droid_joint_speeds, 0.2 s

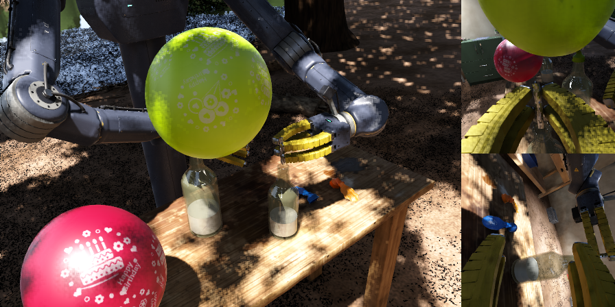R joints 58 28 -125 115 112 79 32, 474 11 161, 76 59 -27, 52 -30 80, 82. L joints 46 12 -45 47 -87 101 -130, 625 -23 236, -28 -96 -9, -96 28 0, 10. Camera 1089 -509 616, -69 52 -49, 64 77 -8

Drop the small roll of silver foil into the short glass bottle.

[0.00, 0.00, 0.00, 0.00, 0.00, 0.00, 0.00, 0.26, 0.02, -0.05, -0.04, -0.18, 0.00, 0.05, -0.16, 0.92]
